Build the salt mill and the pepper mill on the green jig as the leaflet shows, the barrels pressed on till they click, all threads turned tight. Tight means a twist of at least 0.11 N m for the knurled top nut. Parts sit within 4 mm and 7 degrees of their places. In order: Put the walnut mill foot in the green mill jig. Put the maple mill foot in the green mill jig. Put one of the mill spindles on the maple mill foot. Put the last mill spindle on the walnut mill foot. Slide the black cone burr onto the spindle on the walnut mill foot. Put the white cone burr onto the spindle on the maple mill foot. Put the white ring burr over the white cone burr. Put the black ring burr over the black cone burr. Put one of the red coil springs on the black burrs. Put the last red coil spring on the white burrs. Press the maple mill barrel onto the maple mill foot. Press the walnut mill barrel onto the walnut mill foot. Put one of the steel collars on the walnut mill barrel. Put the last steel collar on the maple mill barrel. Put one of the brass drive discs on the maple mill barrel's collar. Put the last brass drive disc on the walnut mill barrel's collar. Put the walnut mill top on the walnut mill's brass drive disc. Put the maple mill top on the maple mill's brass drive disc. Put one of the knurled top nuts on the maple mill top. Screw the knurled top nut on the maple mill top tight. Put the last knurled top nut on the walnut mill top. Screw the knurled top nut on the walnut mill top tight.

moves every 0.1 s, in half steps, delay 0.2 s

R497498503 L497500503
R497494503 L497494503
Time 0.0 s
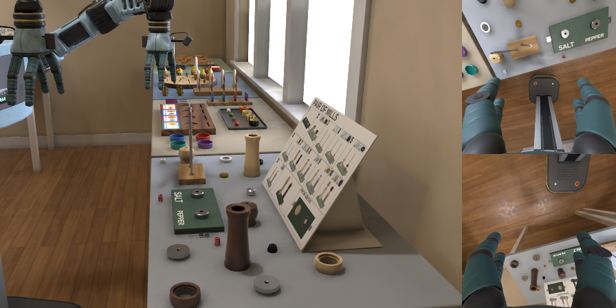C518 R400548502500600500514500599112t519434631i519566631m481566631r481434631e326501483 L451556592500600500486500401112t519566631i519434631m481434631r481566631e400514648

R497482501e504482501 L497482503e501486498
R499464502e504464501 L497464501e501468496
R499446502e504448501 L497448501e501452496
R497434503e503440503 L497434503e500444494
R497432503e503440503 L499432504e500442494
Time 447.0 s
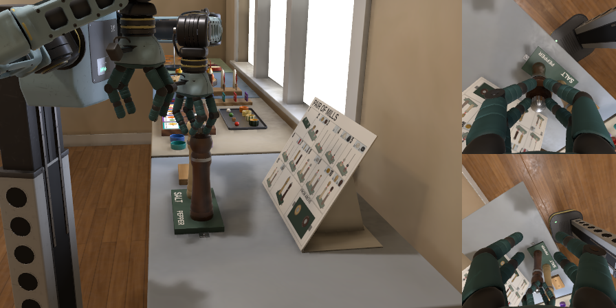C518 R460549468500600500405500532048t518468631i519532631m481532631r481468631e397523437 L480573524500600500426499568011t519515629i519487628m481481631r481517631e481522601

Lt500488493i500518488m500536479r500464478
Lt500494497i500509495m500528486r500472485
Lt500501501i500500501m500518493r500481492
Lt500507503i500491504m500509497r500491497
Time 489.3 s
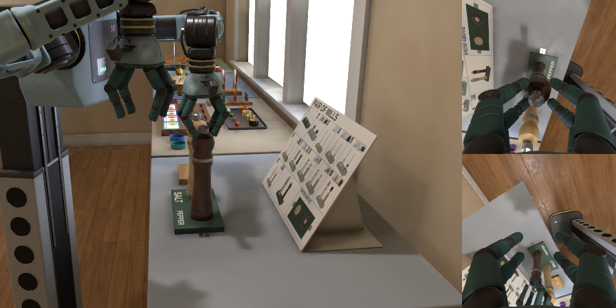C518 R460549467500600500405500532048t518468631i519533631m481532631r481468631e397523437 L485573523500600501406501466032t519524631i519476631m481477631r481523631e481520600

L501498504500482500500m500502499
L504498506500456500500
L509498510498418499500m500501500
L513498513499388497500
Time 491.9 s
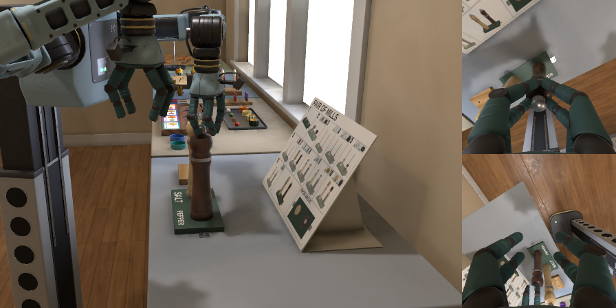C518 R461549468500600500405500532048t518468631i519532631m481532631r481468631e397523437 L487573526500600501463501407000t519507628i519496627m481483630r481516630e481519602

Lt500496498i500508496m500519492r500481492
Lt500502501i500499500m500510497r500490497
Lt500507503i500491503m500502500r500498500
Lt500507502r500498499
Lt500503500i500497501m500506498r500494498
Lt500490495i500514493m500520491r500480491
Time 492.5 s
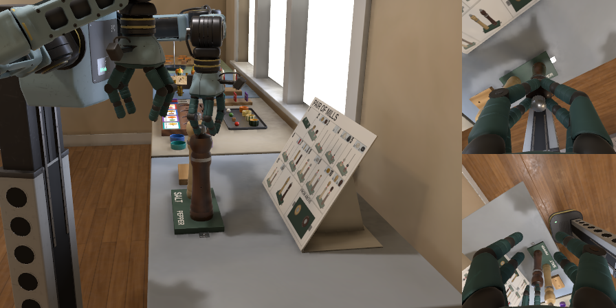C518 R460549468500600500405500532048t518468631i519532631m481532631r481468631e397523437 L487573526500600501463501407003t519511630i519492628m481482631r481517631e481519602

Lt500480490i500527483m500532482r500468482
Lt500481490i500526483m500534480r500466480
Lt500490495i500516490m500528486r500472485
Lt500496498i500507496m500519492r500481492
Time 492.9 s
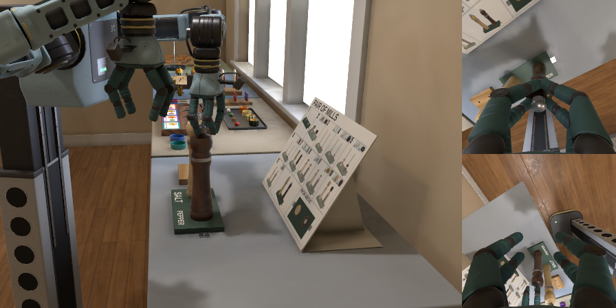C518 R460549468500600500405500532048t518468631i519532631m481532631r481468631e397523437 L487573526500600501463501407000t519508627i519497626m481483630r481516630e481519602

Lt500503501i500498501m500510497r500490497
Lt500508503i500490504m500502500r500498500
Lr500498499
Lt500502501i500496501m500506498r500494498
Lt500490495i500514493m500520491r500480491
Lt500480490i500527483m500532482r500468482
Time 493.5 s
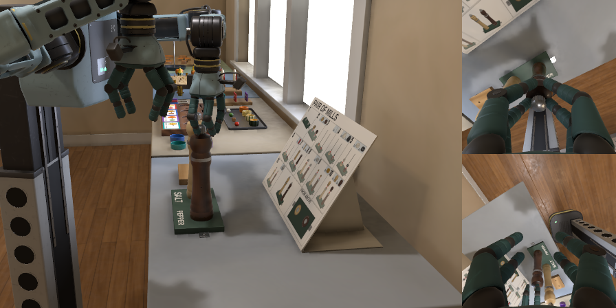C518 R460549468500600500405500532048t518468631i519532631m481532631r481468631e397523437 L487573526500600501463501407009t519514630i519489629m481482631r481518631e481519602

Lt500481490i500526483m500534480r500466480
Lt500490495i500515490m500528485r500472485
Lt500497499i500506497m500519492r500481492
Lt500503502i500497502m500510497r500490497
Lt500508503i500489504m500502499r500498499
Lm500502499r500498499
Lt500498499i500503498m500513495r500487495
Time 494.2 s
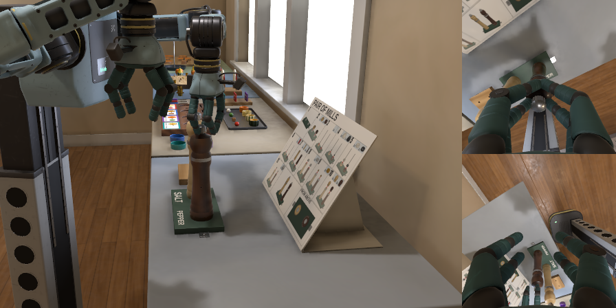C518 R460549468500600500405500532048t518468631i519533631m481532631r481468631e397523437 L487573526500600501463501407000t519509628i519496626m481483630r481517630e481519602

Lt500485493i500520489m500527487r500474487
Lt500479489i500529481m500534480r500466480
Lt500485492i500522486
Lt500491495i500514491m500528486r500472485
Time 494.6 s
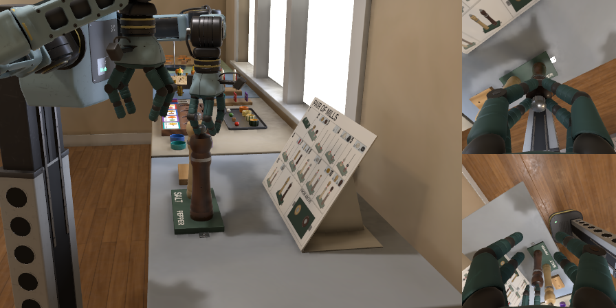C518 R461549467500600500405500532048t518468631i519532631m481532631r481468631e397523437 L487573526500600501463501407000t519509627i519495626m481483630r481516630e481519602

Lt500497499i500505497m500519492r500481492
Lt500503502i500496502m500509497r500490497
Lt500508504i500489505m500501500r500498500
hold
Lt500498499i500503499m500513495r500487495
Lt500485492i500520489m500527487r500474487
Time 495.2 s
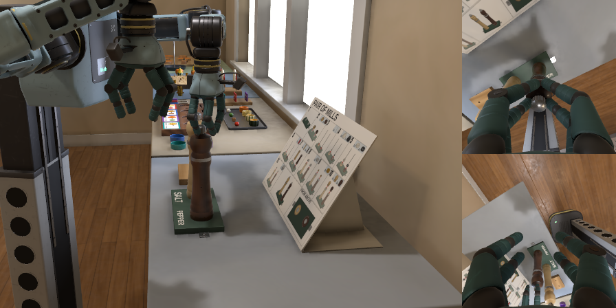C518 R461549468500600500405500532048t518468631i519533631m481532631r481468631e397523437 L487573526500600501463501407005t519513630i519491628m481482631r481517631e481519602

Lt500479488i500529481m500535480r500466480
Lt500485491i500522485
Lt500491495i500514491m500528485r500472485
L497498503500502500500t500497499i500505497m500519492r500481492
L497498501500510500500t500504502i500496502m500509497r500490497
L497498501500520500500t500509503i500489504m500501499r500498499
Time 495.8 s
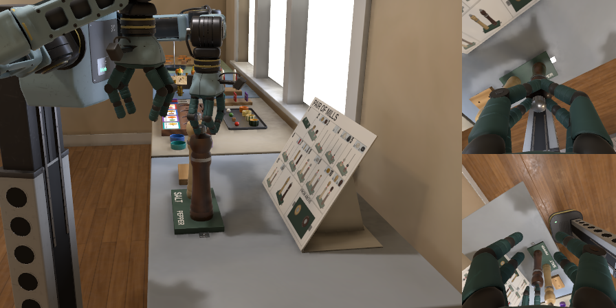C518 R461549467500600500405500532048t518468631i519532631m481532631r481468631e397523437 L487573526500600501463501407000t519507627i519497625m481483630r481516630e481519602

L496498499500526500500m500502499r500498499
L496498499500528500500t500498499i500502499m500513495r500487495
L494498498500530500500t500485493i500520489m500527487r500474487
L494498498500530500500t500479489i500529482m500534480r500466480
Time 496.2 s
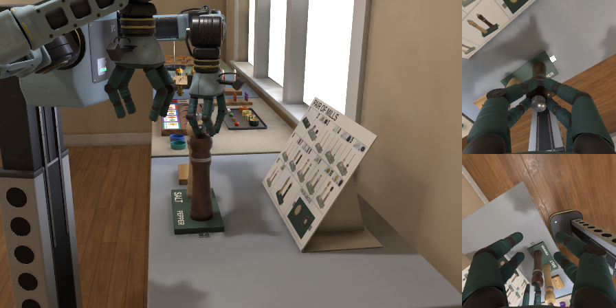C518 R461549467500600500405500532048t518468631i519532631m481532631r481468631e397523437 L487573526500600501456501410009t519515629i519489628m481481631r481518631e481519602

L494496498500530500500t500485492i500522486
L496496499500528500500t500491496i500514492m500528486r500472486
L496496501500528500500t500497499i500505498m500519492r500481492
L499498504500494500500t500503502i500496502m500510497r500490497
